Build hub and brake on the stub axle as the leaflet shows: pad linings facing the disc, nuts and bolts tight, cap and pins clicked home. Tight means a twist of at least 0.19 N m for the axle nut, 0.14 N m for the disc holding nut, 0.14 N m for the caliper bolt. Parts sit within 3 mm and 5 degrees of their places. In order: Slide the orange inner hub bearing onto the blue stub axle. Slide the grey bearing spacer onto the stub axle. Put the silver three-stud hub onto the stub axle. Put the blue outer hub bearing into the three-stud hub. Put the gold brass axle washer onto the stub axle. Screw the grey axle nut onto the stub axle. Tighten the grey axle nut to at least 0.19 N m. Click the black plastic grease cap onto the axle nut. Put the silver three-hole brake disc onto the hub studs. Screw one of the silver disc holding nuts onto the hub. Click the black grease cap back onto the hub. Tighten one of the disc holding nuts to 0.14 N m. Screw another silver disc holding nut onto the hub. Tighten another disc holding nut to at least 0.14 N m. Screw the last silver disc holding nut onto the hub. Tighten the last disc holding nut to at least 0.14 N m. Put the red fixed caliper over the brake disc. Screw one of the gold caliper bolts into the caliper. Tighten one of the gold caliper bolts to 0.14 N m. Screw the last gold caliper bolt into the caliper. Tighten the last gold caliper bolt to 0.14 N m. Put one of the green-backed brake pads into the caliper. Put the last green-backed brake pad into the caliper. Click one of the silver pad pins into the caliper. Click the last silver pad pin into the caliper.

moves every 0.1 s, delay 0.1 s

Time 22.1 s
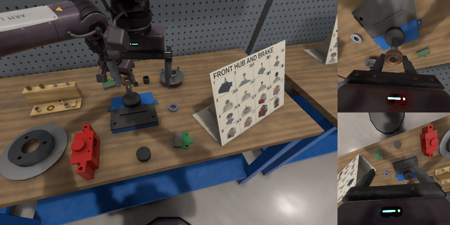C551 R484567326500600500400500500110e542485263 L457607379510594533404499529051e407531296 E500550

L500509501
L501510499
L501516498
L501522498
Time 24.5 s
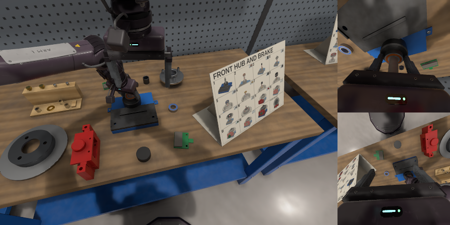C551 R484567326500600500400500500110e542485263 L457629379510594533404500529061e407541299 E500550

L500470495
L498464489
L493459475499499501500e488478486
L489458461498498502500
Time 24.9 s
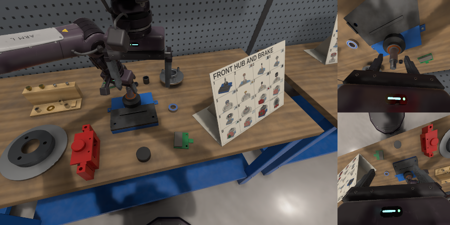C551 R484567326500600500400500500110e542485263 L455614374510594533404500529061e403533294 E500550

L488458455498497502500
L488458454499497502500e480482474
L487458455499498502500e485473470
L487458455498498502500e489468467
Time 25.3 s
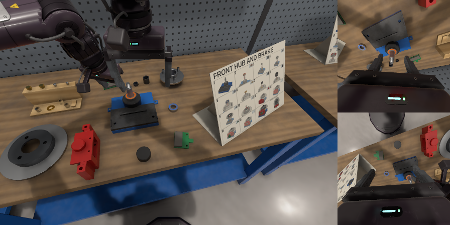C551 R484567326500600500400500500110e543485264 L450595355506594532403498525061e393523281 E500550

L488457454498497503500e492466464
L488459454498497503500e493471463
L489463459498498502500e493481468
L490469466498498501500e496485472
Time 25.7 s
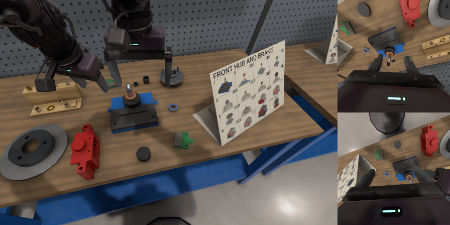C551 R484567327500600500400500500110e542485264 L444578336502595531403495522061e388512265 E500550

L493477475e499489479
L497485483499499501500
L499492491
hold
